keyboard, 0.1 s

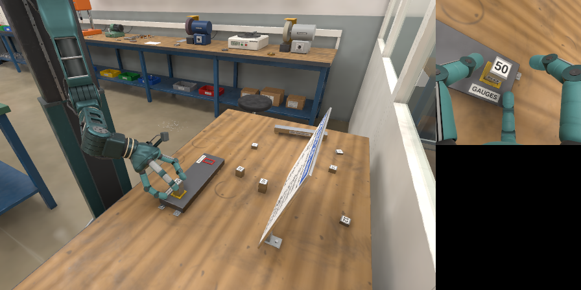R -140 474 507, 68 64 -35, -46 0 -89, 70, tips 0 -47 153, 35 20 152, -36 21 152. Base. Camera 540, -1 55 84, 100 1 0

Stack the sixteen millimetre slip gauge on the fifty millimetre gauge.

> x3 thumb 0 1 0
